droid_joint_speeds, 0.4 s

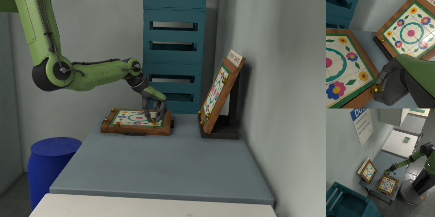R joints -4 18 97 -59 28, 465 -299 904, 0 -2 -100, 93 -36 1, 14, tips 15 30 124, 24 60 125, 6 58 126, -10 43 56. Torso joints 895. Base. Camera -405 -1113 1283, 72 64 -27, 67 -74 3

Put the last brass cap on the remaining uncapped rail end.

[0.01, 0.00, -0.01, 0.00, -0.02, 1.00, 0.000, 0.000, 0.000, 0.000, 0.000, 0.000, 0.000, 0.000, 0.000, 0.000, 0.000, 0.000, 0.000, 0.000, 0.000, 0.000]
